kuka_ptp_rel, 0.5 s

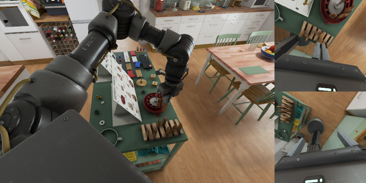R joints 136 38 -84 139 -81 49 -162, 321 -216 494, 0 0 -100, 0 -100 0, 110. L joints 107 22 -115 104 -68 12 54, 515 172 256, 0 0 -100, 89 -45 0, 5. Torso joints 918. Base. Head 38 46. Camera 112 50 735, 54 43 -72, 62 -78 0

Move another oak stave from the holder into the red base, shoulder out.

L: PTP_REL {A1 -1.69, A2 -3.25, A3 -5.62, A4 -28.68, A5 -0.76, A6 9.79, A7 -15.56}
L: GRIP(0.0)
